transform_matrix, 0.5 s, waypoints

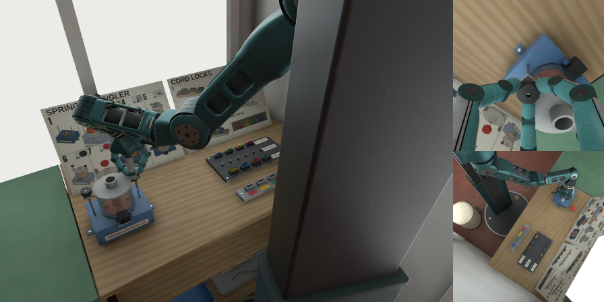R 350 355 163, -1 1 -100, -54 84 1, 23, tips 0 -20 152, 17 10 152, -18 10 152. Base. Camera -381 247 759, 78 -18 -60, -23 -97 0
matrix: -0.843 -0.538 -0.006 0.350 -0.538 0.843 0.005 0.355 0.002 0.008 -1.000 0.163; gripper: 0.023; thumb: 0.000 -0.020 0.152; index: 0.017 0.010 0.152; middle: -0.018 0.010 0.152
base: 0.000 0.000 0.000

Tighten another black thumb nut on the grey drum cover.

matrix: -0.554 -0.832 -0.004 0.351 -0.832 0.554 0.008 0.355 -0.004 0.008 -1.000 0.164; gripper: 0.029; thumb: 0.000 -0.023 0.152; index: 0.020 0.012 0.153; middle: -0.020 0.012 0.153
